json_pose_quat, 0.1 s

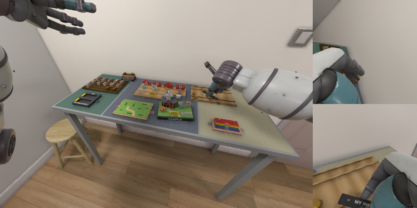R 880 -235 76, 35 24 -90, 58 -81 1, 7, tips 22 38 153, 24 77 154, 9 54 87. L 657 299 446, 76 -62 -21, -54 -77 33, 119, tips 21 14 152, 30 -130 154, 6 -130 154. Base. Camera 250 12 455, 78 11 -62, 14 -99 0
{"right": {"position": [0.880, -0.235, 0.076], "rotation": [0.063, -0.928, -0.300, -0.211], "gripper": 0.007, "thumb": [0.022, 0.038, 0.153], "index": [0.024, 0.077, 0.154], "middle": [0.009, 0.054, 0.087]}, "left": {"position": [0.657, 0.299, 0.446], "rotation": [0.311, 0.765, -0.131, 0.548], "gripper": 0.119, "thumb": [0.021, 0.014, 0.152], "index": [0.030, -0.130, 0.154], "middle": [0.006, -0.130, 0.154]}, "base": [0.000, 0.000, 0.000]}

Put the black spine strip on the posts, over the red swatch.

{"right": {"position": [0.834, -0.248, 0.074], "rotation": [0.085, -0.901, -0.374, -0.202], "gripper": 0.003, "thumb": [0.022, 0.040, 0.153], "index": [0.024, 0.075, 0.154], "middle": [0.009, 0.054, 0.088]}, "left": {"rotation": [0.310, 0.766, -0.131, 0.548]}}
